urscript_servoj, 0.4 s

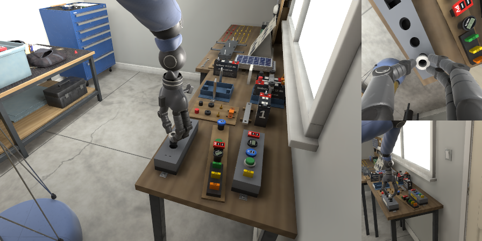R joints -16 116 -11 117 -53 10 -138, 517 -648 114, 0 1 -100, -18 -98 -1, 24, tips 0 -24 176, 15 24 179, -15 21 177. Torso joints 687. Base. Camera 60 -1063 585, 63 53 -56, 64 -77 0
servoj([-0.2717, 2.0309, -0.1995, 2.0501, -0.9318, 0.1818, -2.4046])
rq_move(215)
set_thumb([0.000, -0.024, 0.176])
set_index([0.015, 0.024, 0.179])
set_middle([-0.015, 0.021, 0.177])
set_torso([0.687])
set_base([0.000, 0.000, 0.0000])

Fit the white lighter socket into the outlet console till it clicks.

servoj([-0.2816, 2.0080, -0.2149, 2.0763, -0.9078, 0.0893, -2.3945])
rq_move(239)
set_thumb([0.000, -0.010, 0.171])
set_index([0.015, 0.011, 0.175])
set_middle([-0.015, 0.012, 0.174])
set_base([0.000, 0.000, -0.0003])
